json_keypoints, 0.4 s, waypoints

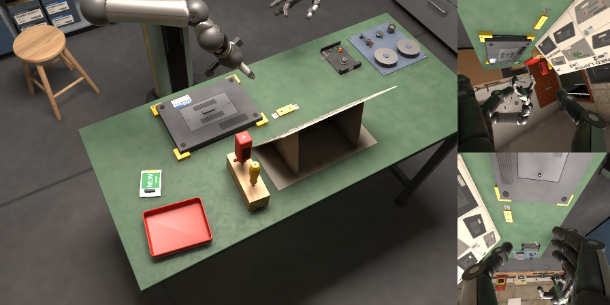R 578 -154 218, 5 54 -84, -100 8 -1, 67, tips 0 -46 145, 23 39 146, 0 39 146, -23 39 146. L 553 135 267, 33 -86 -38, 92 19 35, 71, tips 0 47 145, 23 -102 130, 0 -41 147, -23 -102 130. Base. Camera 1238 -836 1183, -39 37 -85, 68 74 1
{"right": {"points": [572.4, -219.2, 318.4, 621.8, -158.1, 217.8, 534.8, -150.9, 217.3], "thumb": [0.0, -45.8, 144.9], "index": [23.0, 39.1, 146.5], "middle": [0.0, 39.1, 146.5], "ring": [-23.0, 39.1, 146.5]}, "left": {"points": [514.2, 238.3, 312.7, 595.1, 143.4, 282.5, 511.8, 125.8, 251.0], "thumb": [0.0, 47.4, 144.9], "index": [23.0, -101.6, 130.1], "middle": [0.0, -41.1, 146.6], "ring": [-23.0, -101.6, 130.1]}, "base": [0.0, 0.0, 0.000]}

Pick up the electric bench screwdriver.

{"right": {"points": [573.6, -220.1, 317.5, 621.0, -158.7, 216.9, 537.8, -151.8, 216.5], "thumb": [0.0, -40.8, 145.0], "index": [23.0, 39.5, 146.5], "middle": [0.0, 39.5, 146.5], "ring": [-23.0, 39.5, 146.5]}, "left": {"points": [509.5, 243.2, 307.2, 595.9, 151.6, 281.9, 513.0, 128.1, 250.4], "thumb": [0.0, 45.4, 144.9], "index": [23.0, -102.6, 129.0], "middle": [0.0, -44.1, 146.6], "ring": [-23.0, -102.6, 129.0]}}
